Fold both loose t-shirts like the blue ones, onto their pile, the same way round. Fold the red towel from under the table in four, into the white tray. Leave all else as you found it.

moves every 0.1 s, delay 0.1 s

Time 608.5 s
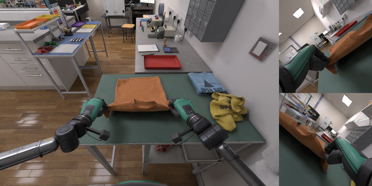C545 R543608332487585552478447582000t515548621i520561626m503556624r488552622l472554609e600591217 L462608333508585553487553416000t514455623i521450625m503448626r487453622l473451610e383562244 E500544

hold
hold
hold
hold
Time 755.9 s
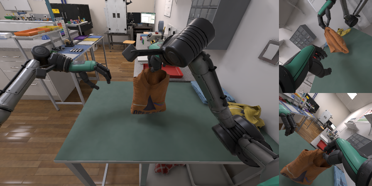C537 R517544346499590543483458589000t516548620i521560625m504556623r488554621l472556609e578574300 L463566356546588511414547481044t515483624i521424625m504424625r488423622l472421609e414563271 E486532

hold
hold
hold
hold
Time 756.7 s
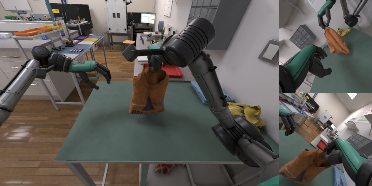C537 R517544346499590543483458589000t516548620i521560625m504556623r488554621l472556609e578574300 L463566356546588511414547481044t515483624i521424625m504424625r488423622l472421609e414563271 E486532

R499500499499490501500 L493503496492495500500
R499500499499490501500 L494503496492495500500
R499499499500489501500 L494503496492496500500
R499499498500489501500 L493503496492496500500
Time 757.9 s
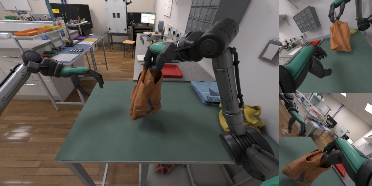C537 R515544344477591534446460574000t516548620i521560625m504556623r488554621l472556609e583579294 L455571350548587488422535448049t515485624i521421625m504421625r488420622l472418609e408563267 E486532

R499499499500489501500 L494504496492496500500
R499500499500489501500 L494504497492495500500
R498500499499490500500 L495503497492494498500
R498500499499490499500 L497503496493493496500
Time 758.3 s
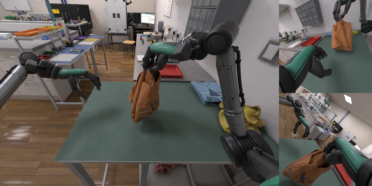C537 R514544344471591529435459564000t516548620i521560625m504556623r488554621l472556609e584580293 L452572349549585481427528438049t515485624i521421625m504421625r488420622l472418609e407563266 E486532

R499499499500490500500 L497504496493493495500
R499499499500490500500 L498504496493493495500
R498499499500490500500 L498503497493493496500
R498499499499490500500 L498504497493493496500
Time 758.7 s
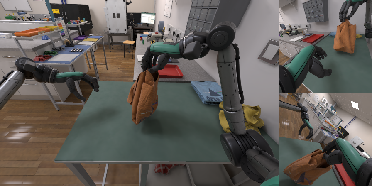C537 R513544343468592523426460554000t516548620i521560625m504556623r488554621l472556609e583580293 L451574347557579477436526428049t515485624i521421625m504421625r488420622l472418609e405566262 E486532

R498499498499490499500i499482494 L498504496493493495500
R498500498500491499500 L498504496493494495500
R498500499500490500500m500495498 L497504496493493496500
R498499499500490500500r500499500 L498504496493493496500
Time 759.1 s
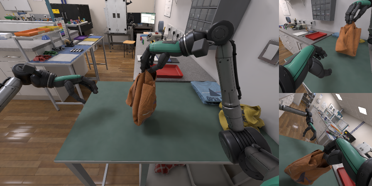C537 R512544343466592518418461543000t515548620i520560626m504556623r488554621l472556609e582579294 L450575345564572475445522419049t515485624i521421625m504421625r488420622l472418609e403569259 E486532

R499499499500490499500t503519490i500482493 L498504496493493495500
R498500499499490499500l500499500 L498504496494493495500
R498500499499490500500 L498504496493493496500
R498499499500490500500t503519490 L498504496493493496500
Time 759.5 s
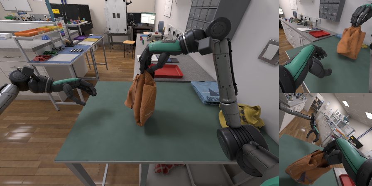C537 R511544342464593512412462530000t515548620i522560626m504556623r488553621l472556609e581577296 L450577344572565476456516412049t515485624i521421625m504421625r488420622l472418609e401572254 E486532

R498499499500490499500 L498504496493493495500
R498500499500491499500 L498504496494494495500
R499499499500495500500
L500500499499499500500
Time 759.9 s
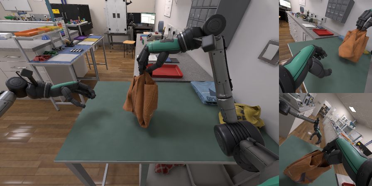C537 R510544342463593506408463515000t516549620i523559626m504556623r488553621l472555609e579575298 L449579342579557477466509406049t515485624i521421625m504421625r488420622l472418609e399574249 E486532

hold
R501500500500500500500 L500500500
hold
hold
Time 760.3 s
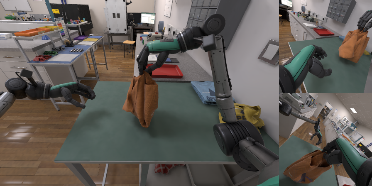C537 R510544342463593506408463515000t516549620i523559626m504556623r488553621l472555609e579575298 L449579342579557478467509406049t515485624i521421625m504421625r488420622l472418609e399574249 E486532

hold
hold
hold
hold
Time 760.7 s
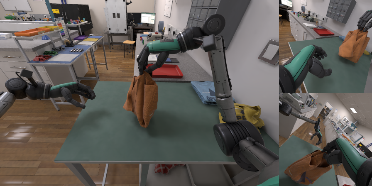C537 R510544342463593506408463515000t516549620i523559626m504556623r488553621l472555609e579575298 L449579342579557477467509406049t515485624i521421625m504421625r488420622l472418609e399574249 E486532

hold
hold
hold
hold
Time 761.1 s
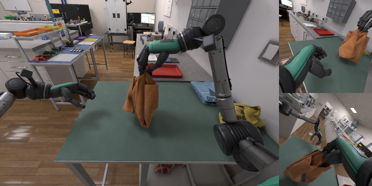C537 R510544342463593506408463515000t516549620i523559626m504556623r488553621l472555609e579575298 L449579342579557477467509406049t515485624i521421625m504421625r488420622l472418609e399574249 E486532

hold
hold
hold
hold
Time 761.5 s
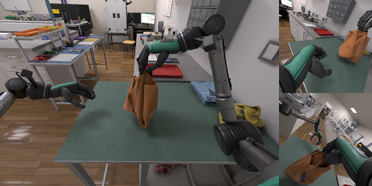C537 R510544342463593506408463515000t516549620i523559626m504556623r488553621l472555609e579575298 L449579342579557477467509406049t515485624i521421625m504421625r488420622l472418609e399574249 E486532

hold
hold
hold
hold
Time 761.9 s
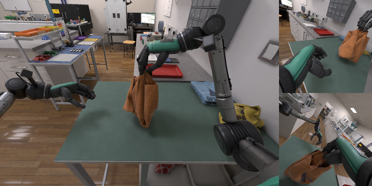C537 R510544342463593506408463515000t516549620i523559626m504556623r488553621l472555609e579575298 L449579342579557477467509406049t515485624i521421625m504421625r488420622l472418609e399574249 E486532

hold
hold
hold
R503499502500505500500 L499496499502501504500t500498500i500501500m500501500r500501500
R505499504500511500500 L498493499504501508500t500495500i500504500m500504500r500505500l500504500
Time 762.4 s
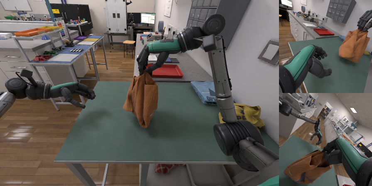C537 R510544342463593506408463515000t516549620i523559626m504556623r488553621l472555609e579575298 L449579342579557477467509406049t515485624i521421625m504421625r488420622l472418609e399574249 E486532

R507499504500513500500 L499492499506501510500
R507500504500514500500 L499493499506502510500t500496500i500501500m500501500l500504500
R506500505500514500500 L498493499506502510500t501490499i500505500m500502500
R506500505500513500500 L498493500505502510500t500499500i500501500m500500501
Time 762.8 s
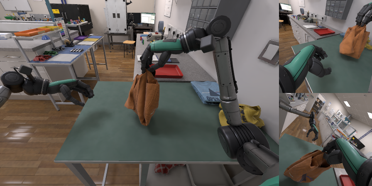C537 R513544344465593512413463532000t516549620i523559626m504556623r488553621l472555609e582577296 L448576342570569481463511408041t515481624i521425625m504424625r488425622l472422609e397571250 E486532

R506499504501513500500 L499492500505502510500t500495499i500504500m500503500
R507499504501513500500 L499493499506502510500t499505500i500499500m500501500
R507499505500513500500 L499493499506501510500t500504501
R506499505500513500500 L498493499506501510500e494490500
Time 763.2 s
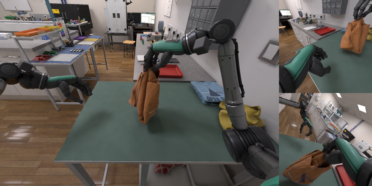C537 R516544347468593520422462550000t516549620i523559626m504555623r488553621l472555609e585577294 L447574342556582486458513410036t515478624i521427625m504426625r488425622l472423609e395567250 E486532

R506500505500514499500 L498493499506502510500
R506500504500514499500 L499493499505502509500t500498500i500501500m500502500r500502500l500502500
R505500503500512500500 L500494499505501508500t500495499m500501500
R505501502500512500500 L501495498504500508500t500498500m500501500
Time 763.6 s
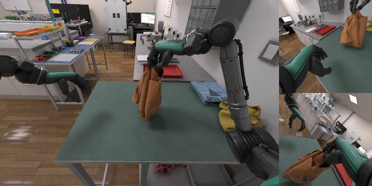C537 R519544349473593525432463564000t516549620i523559626m504555623r488553621l472555609e587577294 L446571342545589491455514412039t515480625i521426625m504426625r488425622l472423609e394564250 E486532

R505501501500512500500e500502499 L501496497504500507500
R506501502500512500500e499502499 L501496497504501507500
R505501502500512500500 L501496498504500507500
R505501502500512500500 L501495498504500507500
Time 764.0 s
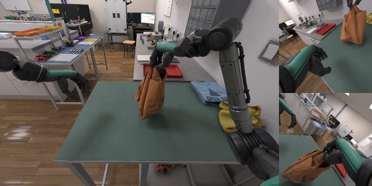C537 R521544350478593530445463575000t516549620i523560626m504555623r488553621l472555609e587577293 L446570341534594496452514413036t515478625i521427625m504427625r488427622l472425609e392562250 E486532

R505501501501512499500 L501496497504500507500
R505501501501512499500 L501496497504500507500
R505501502500512500500 L501496498504501507500
R505501502500512500500 L501496498504501507500
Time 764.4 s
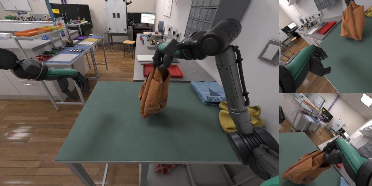C537 R524545351484593534460463584000t516549620i523560626m504555623r488553621l472555609e588577293 L446568341524597502451514414036t515479625i521427625m504427625r488427622l472425609e391560249 E486532

R505501502500512500500 L501496497504500507500
R505501502500512500500 L501497497504500507500
R505501502500512500500 L501497497504500507500
R504501501500511500500 L502496498504500506500
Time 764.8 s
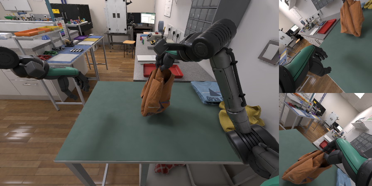C537 R526546352490593536476463590000t516549620i523560626m504555623r488553621l472555609e587576294 L446567340513599508449514415036t515479625i521427625m504427625r488427622l472425609e391559249 E486532

R502500501500507500500 L501497499
L500499499501500501500
hold
hold
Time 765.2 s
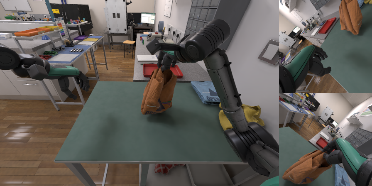C537 R527546353494593537486463592000t516549620i523560626m504555623r488553621l472555609e586575295 L446566339508599512448514415036t515479625i521427625m504427625r488427622l472425609e390558249 E486532

hold
hold
R498499500 B500500498
R495500500500499500500 B500501495
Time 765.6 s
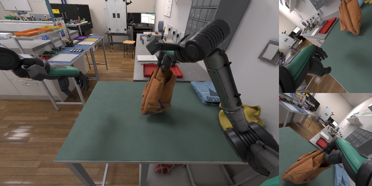C537 R527546353494593537486463592000t516549620i523560626m504555623r488553621l472555609e586575295 L446566339508599512448514416036t515479625i521427625m504427625r488427622l472425609e390558249 E486532

R493500501500498500500 B500501491
R490500501500498500500 B500501489
R488499502500497500500 B500501487
R487499502500496500500 B501501484
